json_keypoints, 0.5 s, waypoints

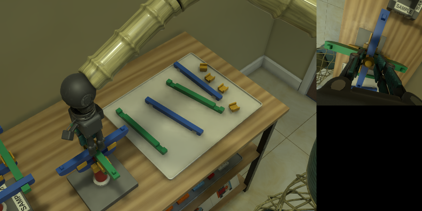R 805 170 257, 0 1 -100, 88 -48 0, 37. Base. Camera 420 650 1147, 22 -59 -78, -94 -34 0
{"arm": {"points": [805.1, 169.2, 377.2, 780.5, 183.7, 257.3, 830.5, 156.4, 257.2]}, "base": [0.0, 0.0, 0.000]}

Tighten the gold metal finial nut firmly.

{"arm": {"points": [804.4, 169.6, 377.2, 788.2, 178.0, 257.2, 821.0, 163.0, 257.2]}, "base": [0.1, 0.0, 0.000]}
